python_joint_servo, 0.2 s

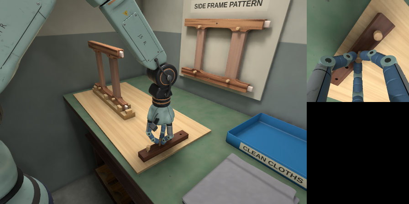R joints 17 24 113 5 33 -108, 406 -129 61, 1 0 -100, 5 100 0, 9, tips 0 -10 146, 11 6 146, -12 7 146. Torso joints 222. Base. Camera 24 -461 467, 64 62 -45, 69 -72 -1
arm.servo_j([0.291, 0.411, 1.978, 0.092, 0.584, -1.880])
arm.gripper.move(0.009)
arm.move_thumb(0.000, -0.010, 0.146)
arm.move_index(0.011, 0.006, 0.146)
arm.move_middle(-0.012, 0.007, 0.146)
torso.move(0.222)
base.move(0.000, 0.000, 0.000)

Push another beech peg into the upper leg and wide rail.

arm.servo_j([0.291, 0.384, 1.977, 0.089, 0.611, -1.877])
arm.gripper.move(0.000)
arm.move_thumb(0.000, -0.002, 0.141)
arm.move_index(0.000, 0.000, 0.140)
arm.move_middle(-0.001, 0.001, 0.140)
